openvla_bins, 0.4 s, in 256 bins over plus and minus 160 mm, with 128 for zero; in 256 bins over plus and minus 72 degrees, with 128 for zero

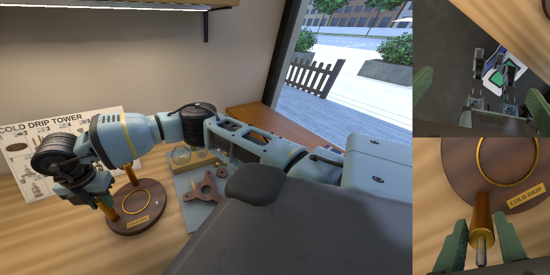R -310 198 440, -1 79 62, 99 -6 9, 32. L -278 158 46, 0 79 62, 64 -47 60, 110. Base. Head -50 38. Camera 557, 0 -79 -62

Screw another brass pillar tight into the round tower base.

128 128 128 128 61 76 74 128 128 128 128 128 128 255 128 128 128 128 128
